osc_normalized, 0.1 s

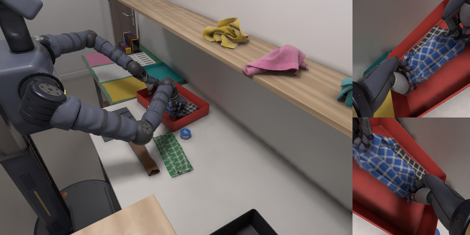R 622 -13 835, -15 -5 -99, 94 30 -16, 0, tips 14 45 125, 21 55 127, 3 53 127, -13 47 121, -28 49 109. L 583 172 850, 0 0 -100, -100 -6 0, 23, tips 15 -28 124, 21 -66 126, 4 -66 126, -13 -66 122, -28 -68 109. Base. Camera 154 -889 1588, 37 69 -62, 89 -47 1

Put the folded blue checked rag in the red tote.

[0.000, 0.000, 0.000, 0.000, 0.000, 0.000, 0.99, 0.000, 0.000, 0.000, 0.000, 0.000, 0.000, 0.000, 0.000, 0.000, 0.000, 0.000, 0.000, 0.000, 0.000, 0.000, 0.001, 0.000, -0.006, 0.000, 0.000, 0.000, 0.63, -0.001, -0.030, -0.005, 0.003, 0.029, 0.001, -0.003, 0.028, 0.004, 0.000, 0.026, 0.000, -0.003, 0.028, -0.002, 0.000, 0.000, 0.000]
